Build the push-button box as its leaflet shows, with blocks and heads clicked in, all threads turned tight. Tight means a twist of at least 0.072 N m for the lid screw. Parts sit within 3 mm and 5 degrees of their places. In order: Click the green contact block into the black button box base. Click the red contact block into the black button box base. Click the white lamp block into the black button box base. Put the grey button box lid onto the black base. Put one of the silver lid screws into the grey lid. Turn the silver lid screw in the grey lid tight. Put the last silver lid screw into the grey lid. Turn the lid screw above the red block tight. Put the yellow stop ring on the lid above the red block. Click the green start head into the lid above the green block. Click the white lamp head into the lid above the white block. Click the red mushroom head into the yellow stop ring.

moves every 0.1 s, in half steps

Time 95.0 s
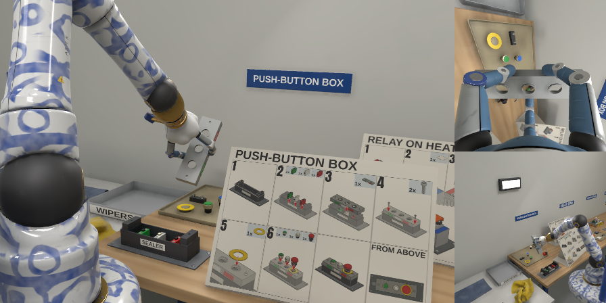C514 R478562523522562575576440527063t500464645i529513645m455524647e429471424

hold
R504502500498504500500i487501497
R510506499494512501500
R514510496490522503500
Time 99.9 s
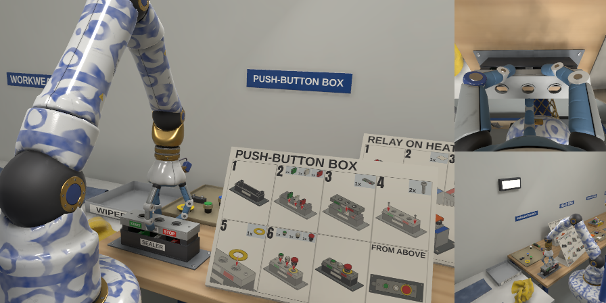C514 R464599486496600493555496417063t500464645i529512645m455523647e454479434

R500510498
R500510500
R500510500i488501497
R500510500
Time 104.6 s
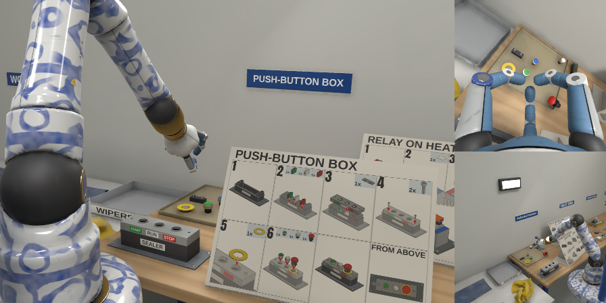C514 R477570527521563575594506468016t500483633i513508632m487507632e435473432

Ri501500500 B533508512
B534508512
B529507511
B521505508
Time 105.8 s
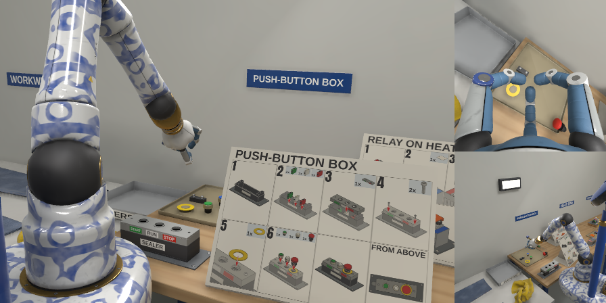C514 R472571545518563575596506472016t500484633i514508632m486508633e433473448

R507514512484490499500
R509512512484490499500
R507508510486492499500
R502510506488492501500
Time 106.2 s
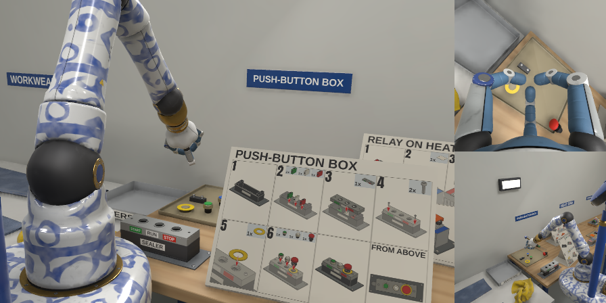C514 R473574548514571569597502478016t500484633i514508632m486508633e443473449

R506510506490494501500
R504516506488494499500
R504512508490494499500e611520487
R511504515488490499500e637536484
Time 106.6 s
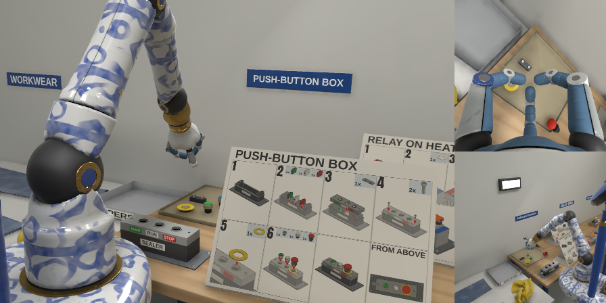C514 R474577549512577563598499482016t500484633i514508632m486508633e460475448

R515504523480484499500e636558496
R514516525470480502500e615572515
R510524525468478502500e582576531
R510526525468478500500e553574543
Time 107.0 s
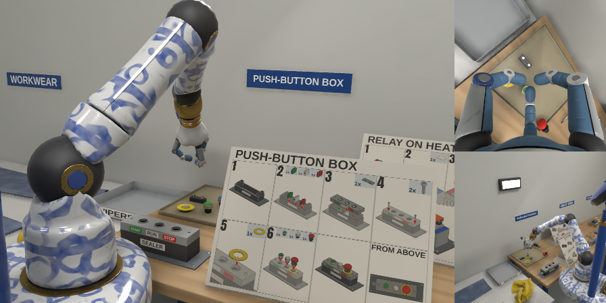C514 R476581554504588547600497496016t500484633i514508632m486508633e483489450

R512526525468478498500e533574552
R512526525468480498500e514572559
R512528525468480498500
R512528525468480498500
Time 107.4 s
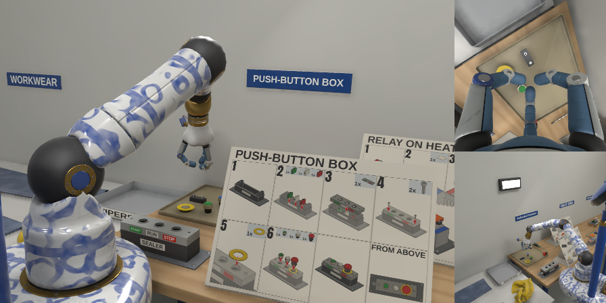C514 R478586558500597525599497513016t500484633i514508632m486508633e487504462

R514528525468480496500
R513538523468480496500
R511552523470480496500
R507562518478486497500
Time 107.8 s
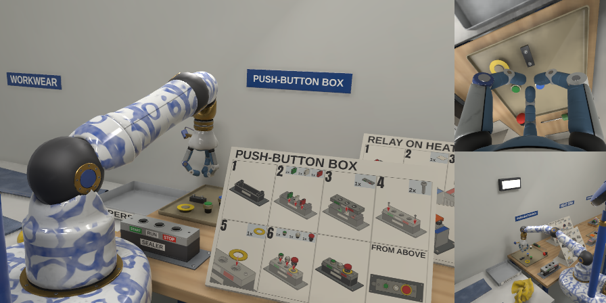C514 R481595563499600503596500528016t500484633i514508632m486508633e478523478

R505564510488494499500
R504546502
hold
R500502500502500498500
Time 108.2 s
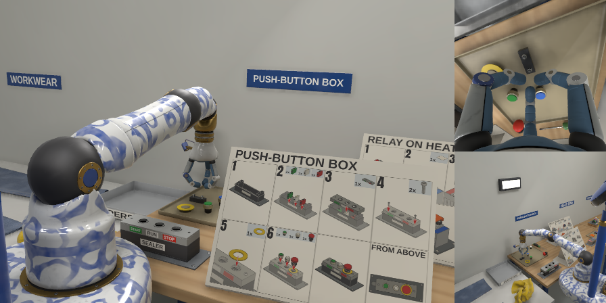C514 R481603563499600499596501529016t500484633i514508632m486508633e473532483

hold
hold
R500502500
R500516500
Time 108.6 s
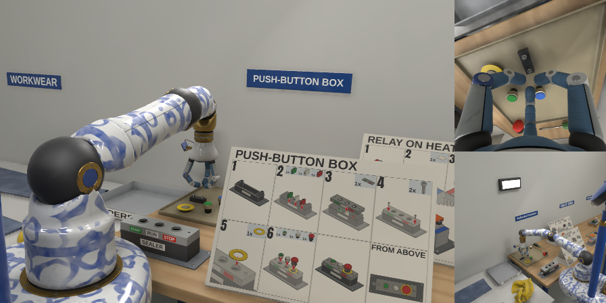C514 R481604563500600500596500529016t500484633i514508632m486508633e474531483

R498534500
R498542500500498500500
R498538500
R498522498
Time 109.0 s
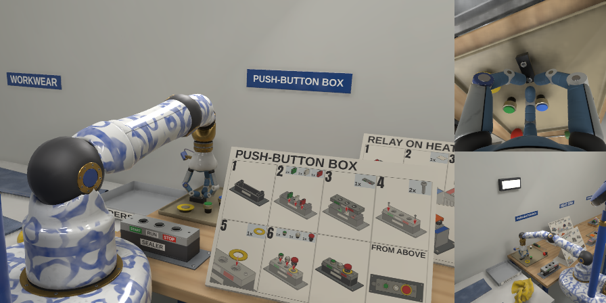C514 R481612563500600500595500530016t500484633i514508632m486508633e474535483

R498508500
hold
hold
Rt500503500i498499500m503498500
Rt500505500i496498500m505497500
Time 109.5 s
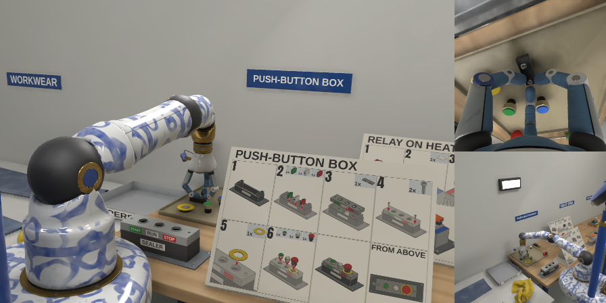C514 R480612563500600500595500530015t500484633i514508632m486508633e474535483

Rt500505500i496498500
Rt500505500i496498500m505497500
Rt500505500i496498500m505497500
Rt500503500i496498500m503499500
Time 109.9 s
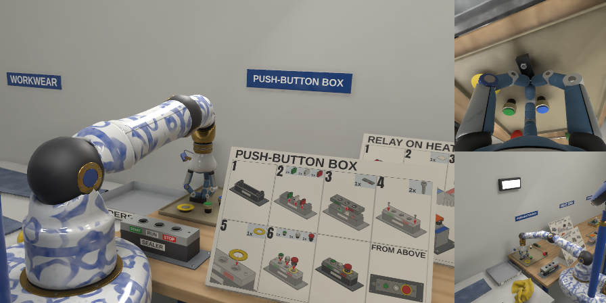C514 R480612563500600500595500530005t500490633i510506633m492505634e474535483

Rt500503497i495497496m505497495
hold
hold
hold
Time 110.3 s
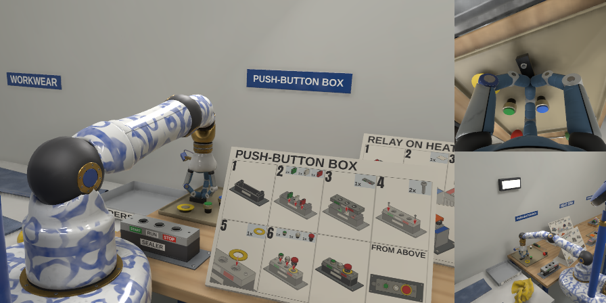C514 R480612563500600500595500530003t500490632i509505632m492504632e474535483

Rt500504497m505497496
Ri495497496m506497496
Rt500505497i494496496m507496496
R500496500i493496495m507496495
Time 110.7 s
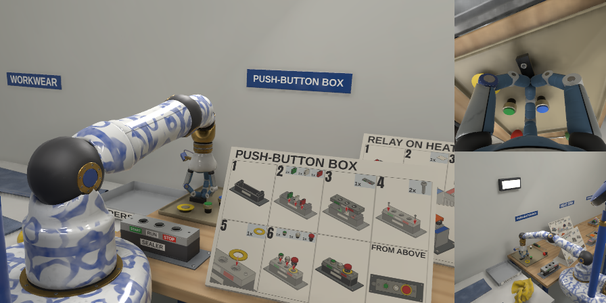C514 R480612563500600500595500530003t500491632i509505632m492505632e474535483

R500474500t500506496i492495494m508495494
R498444498504500500500e515464487
R491420490514498497500t500507495i490495492m509494493
R483416483522496495500
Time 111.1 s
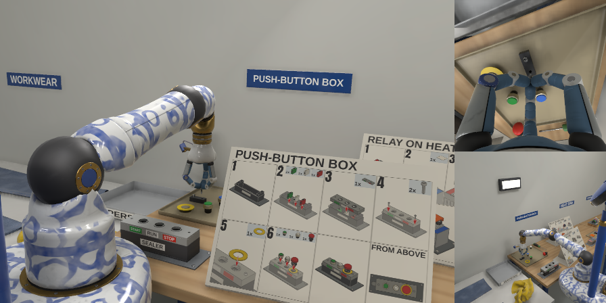C514 R480602563501600504595498530003t500491632i509505632m492505632e477527480

R477428475530496494500t500508494i489494491m510494491
R470446474534496494500
R470456470536494492500t500509494i488493490m512493490e522406425
R468458470538494492500e508414427
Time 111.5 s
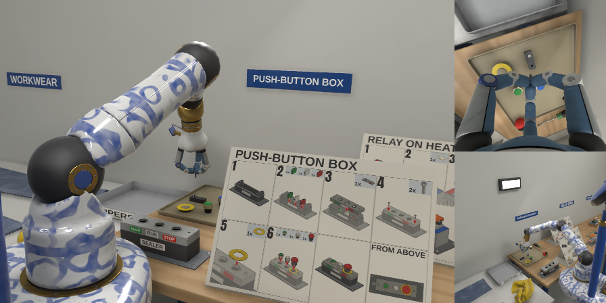C514 R475590558506596528594485531003t500491632i509505632m492505632e484504465

R468458470536494492500
R466460466536494494500
R459460456534492492500
R452460441532490492500
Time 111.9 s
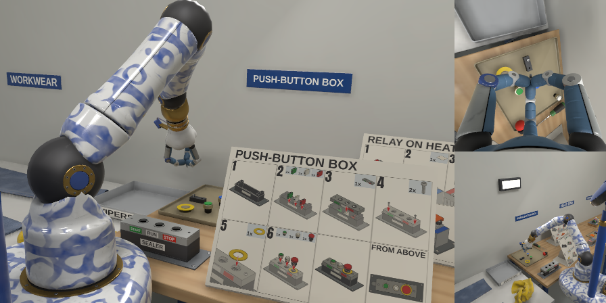C514 R468581552510585552591471529003t500491632i509505632m493505632e478486451

R445466423520490495500e424418432
R447478409506490498500
R452492405490492501500
R456502404476492501500
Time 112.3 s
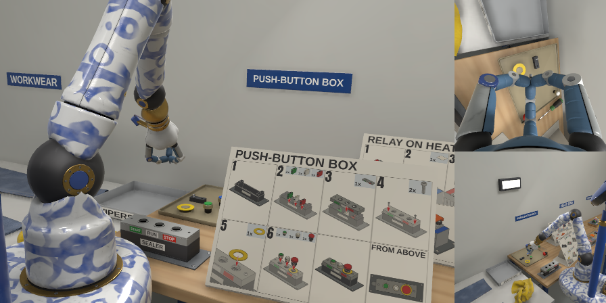C514 R458575534508581559588467533003t500491632i509505632m492505632e464471436

R463512410468492502500e520494461
R467518414462492504500e539506474
R469520420460494506500e543512487
R467520422460494506500e542514498
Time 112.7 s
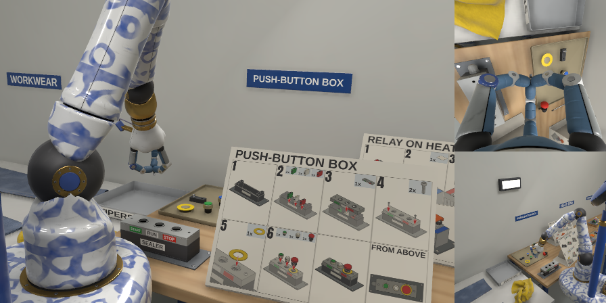C514 R451579515505592539587477544003t500491632i509505632m493505632e467470430

R469520424460494506500t500509493i487493489m512492490e538516504
R471520424458494504500e533518510
R470524426458494504500e529522520
R472532432462496506500e528524528
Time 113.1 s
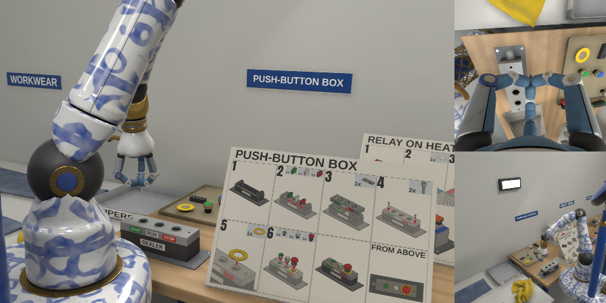C514 R445584498502599512585492552003t500491632i509505632m492505632e473473431

R479544453474496506500e524524537
R489550477486498503500e518524541
R495534490
hold
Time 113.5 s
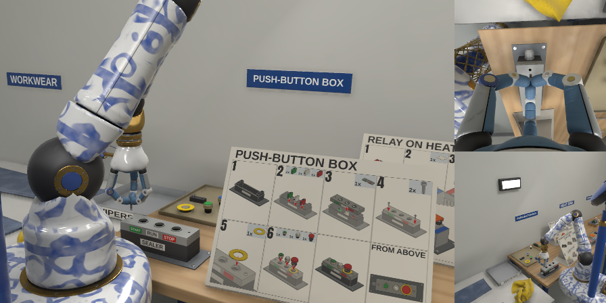C514 R442592491500600500584500554003t500491632i509505632m492505632e476477438

hold
hold
R498500502
hold
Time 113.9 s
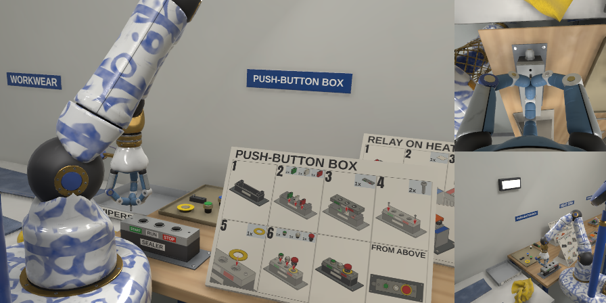C514 R442592491500600500584500553003t500491632i509505632m492505632e476477438

R500502500
R502504500
R502508500498500500500
R500510500
